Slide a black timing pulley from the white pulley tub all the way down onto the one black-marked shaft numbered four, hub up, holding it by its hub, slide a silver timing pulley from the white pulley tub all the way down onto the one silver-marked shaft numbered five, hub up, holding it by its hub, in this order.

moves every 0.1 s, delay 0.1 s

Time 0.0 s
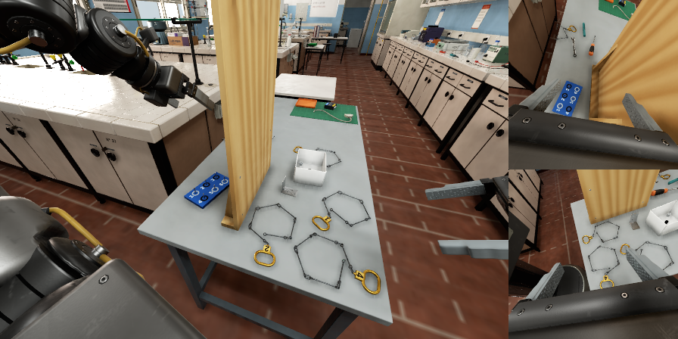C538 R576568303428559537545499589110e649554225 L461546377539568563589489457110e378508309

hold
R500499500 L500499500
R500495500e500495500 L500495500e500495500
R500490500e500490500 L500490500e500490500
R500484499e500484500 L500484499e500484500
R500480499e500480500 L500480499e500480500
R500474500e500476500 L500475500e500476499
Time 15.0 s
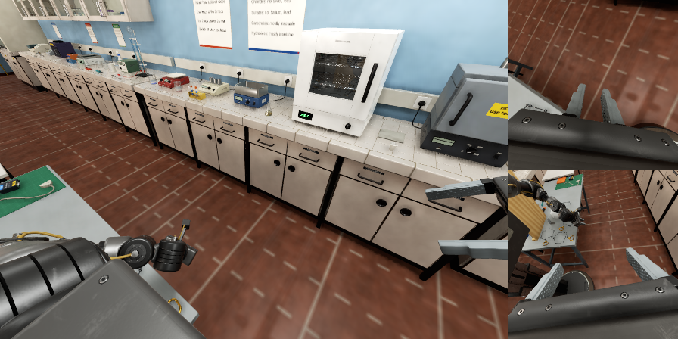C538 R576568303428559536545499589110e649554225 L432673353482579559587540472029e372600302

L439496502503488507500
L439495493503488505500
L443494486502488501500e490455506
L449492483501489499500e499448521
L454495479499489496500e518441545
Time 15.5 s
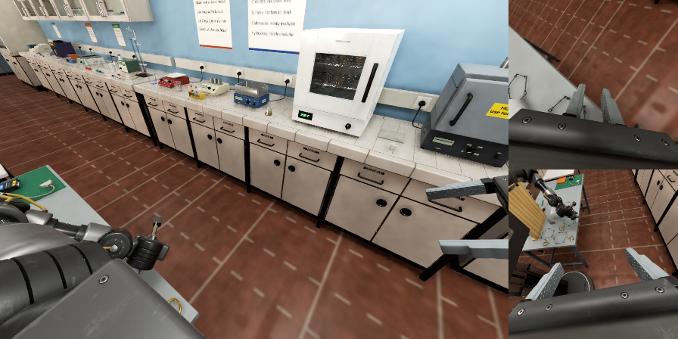C538 R576568303428559536545499589110e649554225 L400670352463573557587549494029e366572312

L457495478498489495500e537439563
Re500500499 L454496476497487493500e535452549
L451496473496486492500e523463526
L447493473496486491500e510471508
L444493472496486491500e507474505
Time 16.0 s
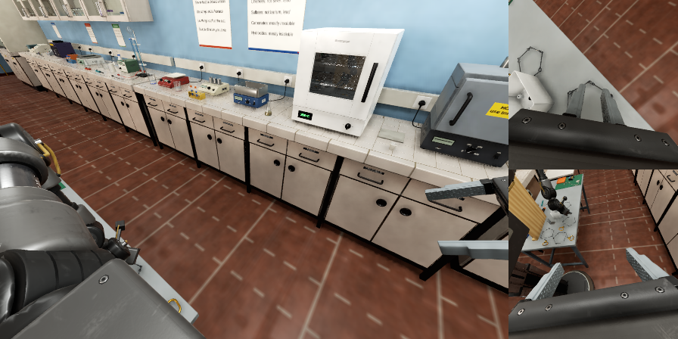C538 R576568303428559536545500589110e648554225 L378668341461579546591539510029e378549331

L445493474495485491500
L446495477495485491500
L447495479494484492500
L446495479494484492500e498492496
L445494480494484493500e495493493
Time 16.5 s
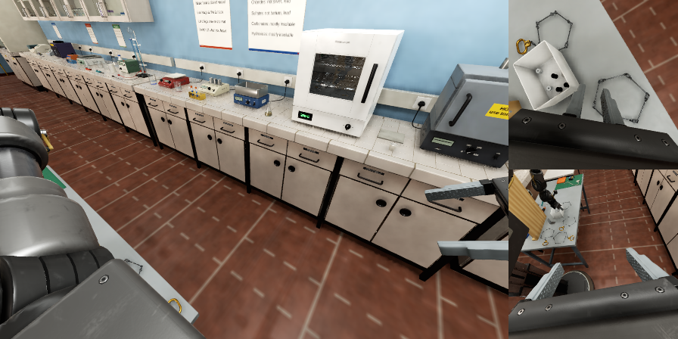C538 R576569303428559536545499589110e649554225 L354666331464588532592528529029e381544333

L450496482494485493500e494499493
L456496485495487495500e496502496
L468497489496491496500e496505497
L479497493497494498500
L489498496498497499500
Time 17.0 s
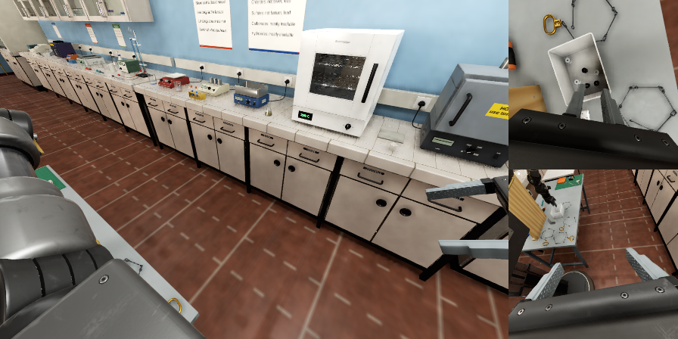C538 R576568303428559536545499589110e649554225 L332663323468593516586521547029e379543330

hold
hold
hold
hold
L498502501499500498500
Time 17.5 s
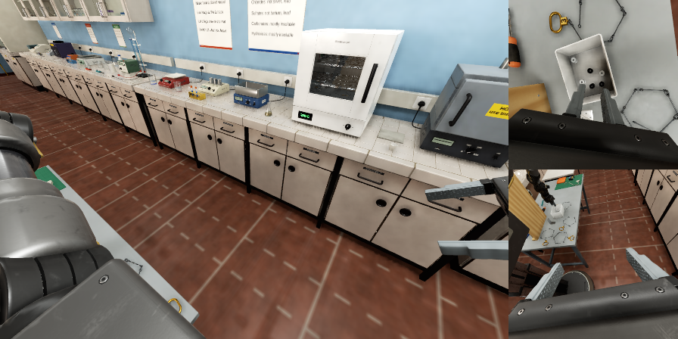C538 R576568303428559536545499589110e649554225 L329663322469594513585521549029e379544330

L495505501498500496500
L489508502497500492500
L485511502496500489500
L481514504494500485500
L480517503493500484500
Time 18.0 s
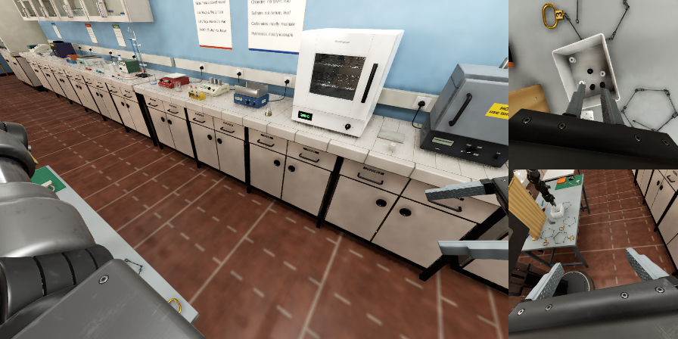C538 R576568303428559536545499589110e649554225 L324666323480598509587514548029e376547327

L481519503493500485500
L485522502495500488500
L491527501497500493500
L496532500499500497500
L499535500
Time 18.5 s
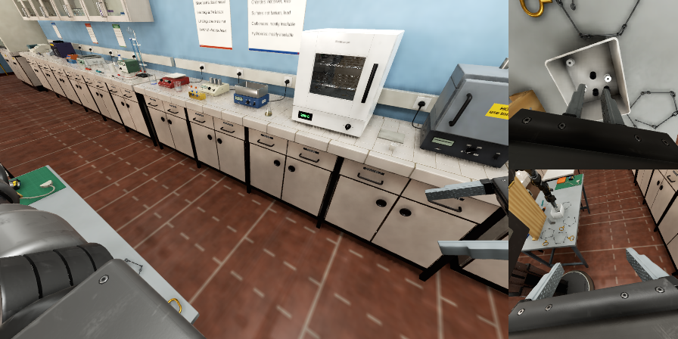C538 R576568303428559536545499589110e649554225 L317679324500600500588500548029e366567313

L500534501
L500528501
L499519500
L499510500
hold
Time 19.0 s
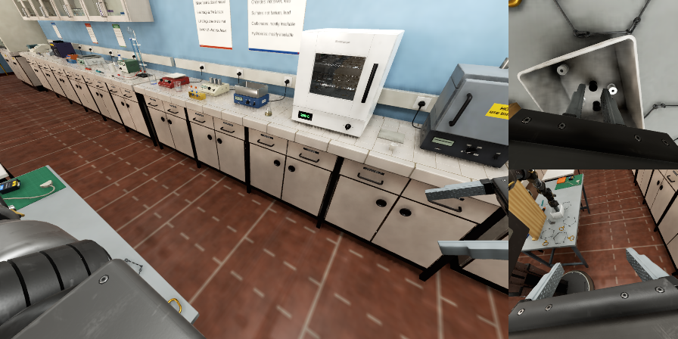C538 R576568303428559536545499589110e649554225 L317691324500600500588500548029e365579307

hold
hold
hold
L500503500
L500507500
L500509500
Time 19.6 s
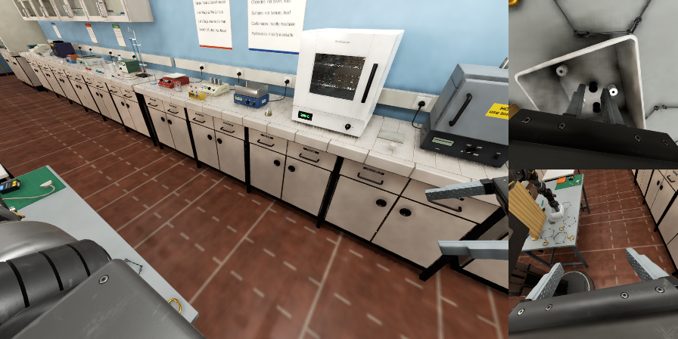C538 R576568303428559536545499589110e649554225 L317692324500600500588500548029e365579307

L500508500
L500506500
L500504500
hold
hold
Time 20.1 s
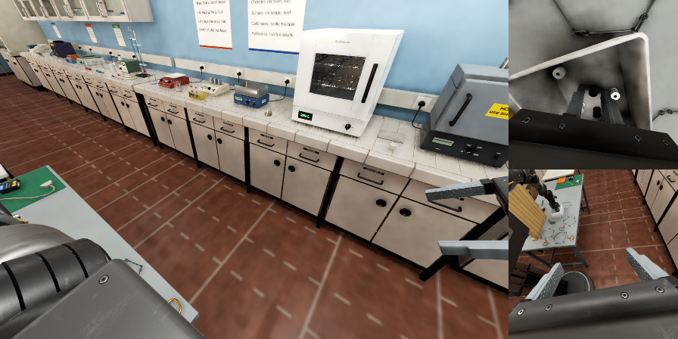C538 R576568303428559536545499589110e649554225 L317695324500600500588500548029e366583305

hold
L500500500500500500472
hold
hold
hold
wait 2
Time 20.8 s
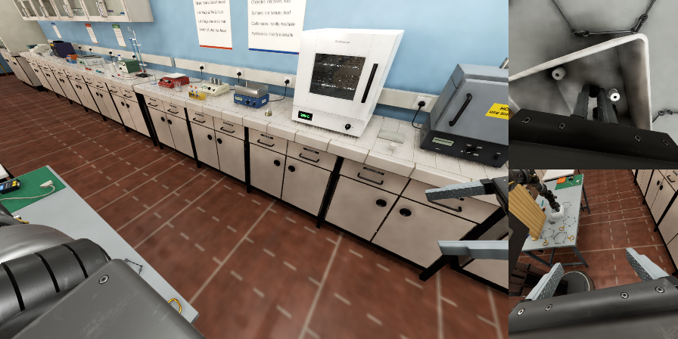C538 R576568303428559536545499589110e649554225 L317695324500600500588500548015e366583305

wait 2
L500493500
L500484500
L500471500
L500461499500500500500
L502450502
L507446505501500500500
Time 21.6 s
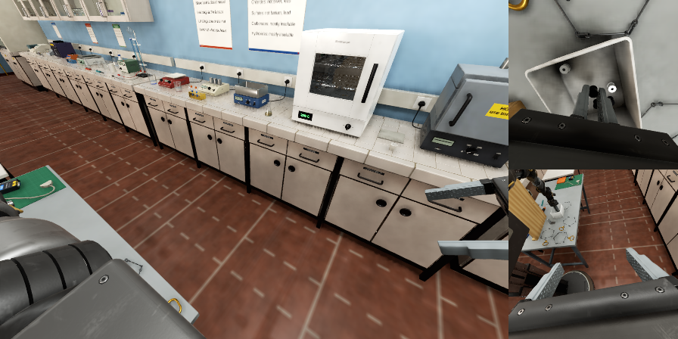C538 R576568303428559536545499589110e649554225 L317683324499600500588501548015e366568312

L516456516506501502500
L525470527511502505500
L534485537516503507500
L539492542518503508500
L541495543518503509500
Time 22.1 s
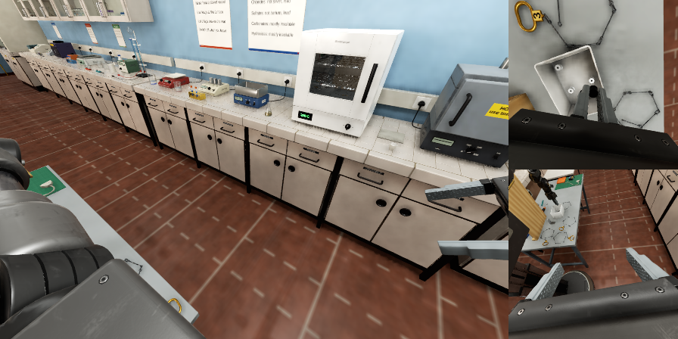C538 R576568303428559536545499589110e649554225 L327667335492598516589500545015e374550326

L541495542517504510500
L542496542515505511500
L544496541514506513500
L544496540513506514500
L544497537513507514500
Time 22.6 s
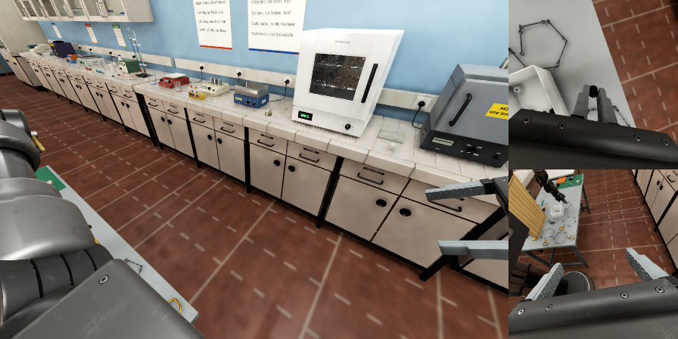C538 R576568303428559536545499589110e649554225 L348665356477588542592506538015e380543331

L546498536511508515500
L549498533509508516500e496513498
L553499529507508516500
L555499524505509516500
L559501517502510514500
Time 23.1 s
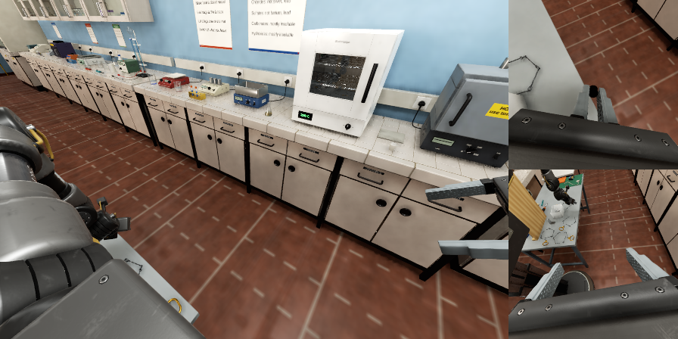C538 R576568303428559536545499589110e649554225 L369664371464573558593522529015e378547330

L561501510500510512500
L562502502499509509500
L562503496498509506500
L564504490496510503500
L565505484495510500500
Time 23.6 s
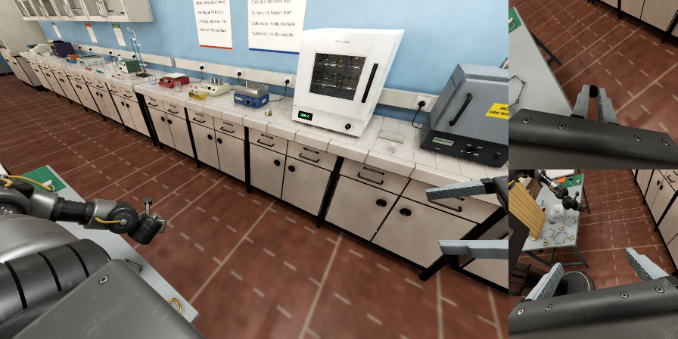C538 R576568303428559536545499589110e649554225 L401665375461566564591540513015e370583312

L565505479495509497500
L562505475495508494500
L559504472495508491500
L558505469495508489500
L559504467495508487500
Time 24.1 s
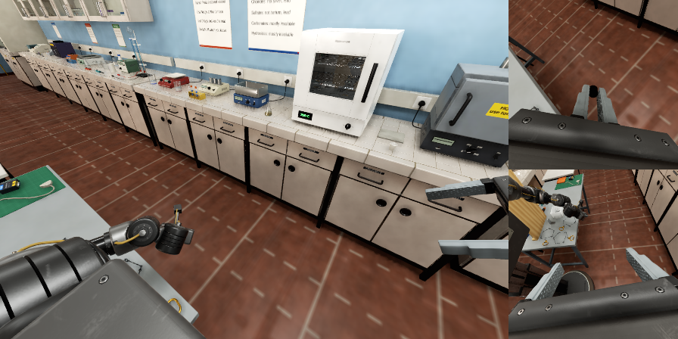C538 R576568303428559536545499589110e649554225 L431668363477574563594533496015e382620290

L559504467495508487500
L557504465495507486500
L555502465496507486500
L553503464495506484500e523517472
L550503465495506483500e521514472
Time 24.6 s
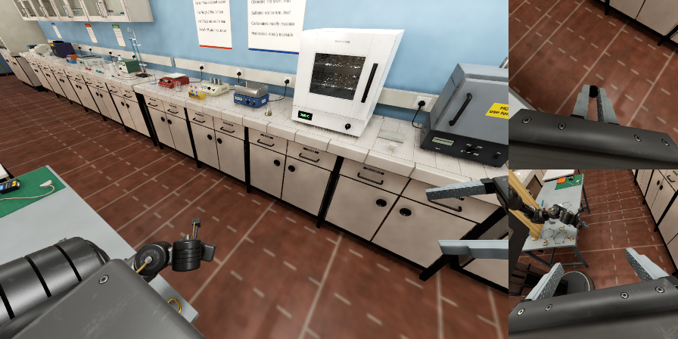C538 R576568303428559536545499589110e649554225 L456669348499581558598513483015e395635275

L543503469496505484500e532519463
L536501475497504486500e553525453
L532502477497503488500e574526441
L534502474497503488500e576516437
L541502469496504486500e568505438
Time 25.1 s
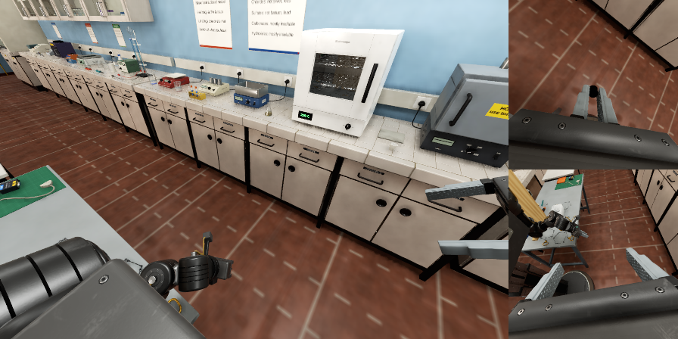C538 R576568303428559536545499589110e649554225 L478671333526582552596485475015e424647249

L544501467496504484500e555495444
L541500469497504485500e541491454
L533500475498503487500e520491468
L524500481498503491500e502493482
L515501489498502494500e493496492
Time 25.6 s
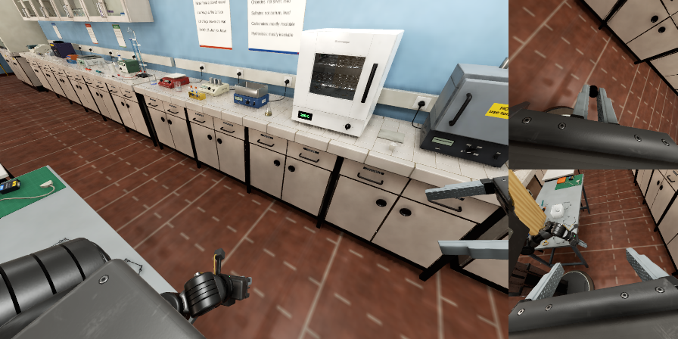C538 R576568303428559536545499589110e649554225 L496671320546576546589464471015e440644231

L507501495e493498497
L502500499500500499500e496500499
Le499500500
hold
hold
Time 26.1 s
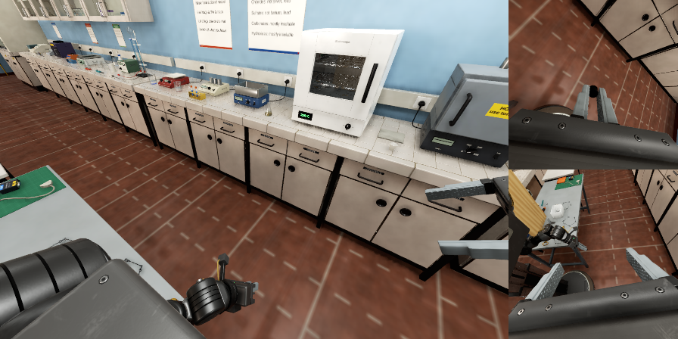C538 R576568303428559536545499589110e649554225 L500671317550574544586459470015e439643229

hold
Le494500502
Le488500503
hold
hold
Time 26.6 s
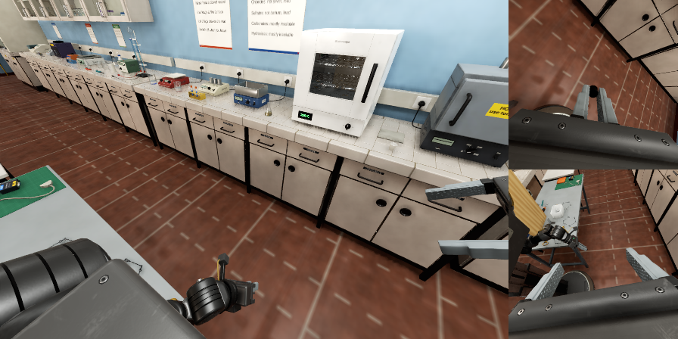C538 R576568303428559536545499589110e649554225 L500671317550574544586459470015e437643229

hold
hold
B499500502
B495500508
B488500520
L498500499 B480499533
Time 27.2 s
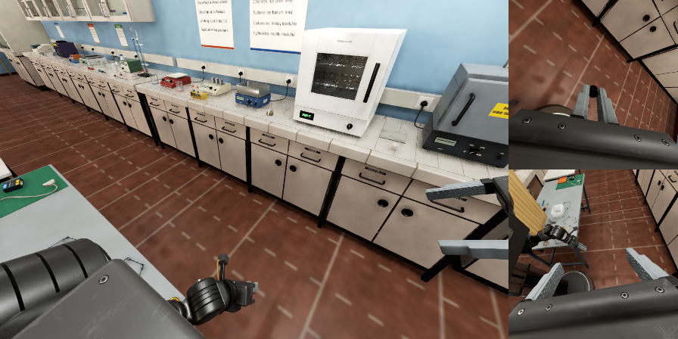C538 R576568303428559536545500589110e648554225 L499671317550575544586459470015e435643229

B474499545
R496499499 B467498554
B462498563
B457497571
L499499499 B454497575
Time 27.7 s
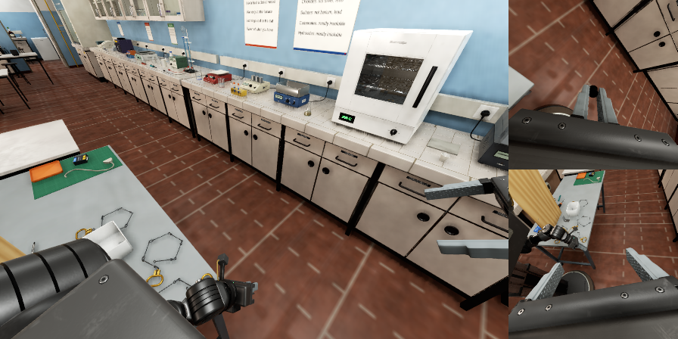C538 R576568303428559536545499589110e649554225 L500671317550574544586459470015e435643229

R499499499 B451496580
B450496583
B450496583
B451496579
B453497576
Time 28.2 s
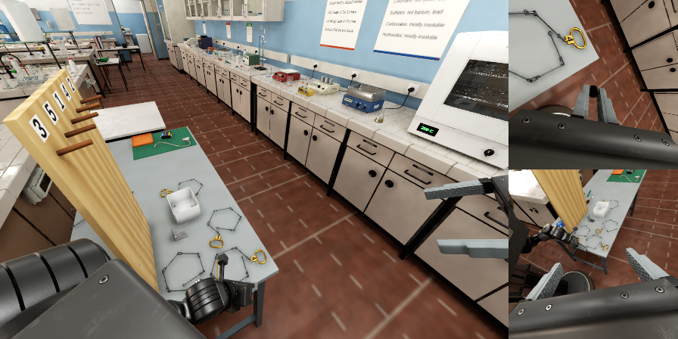C538 R576568303428559536545499589110e649554225 L500671317550574544586459470015e435643229

B456497571
B461497564
R501500500 B466498556
B472498544
B479499534
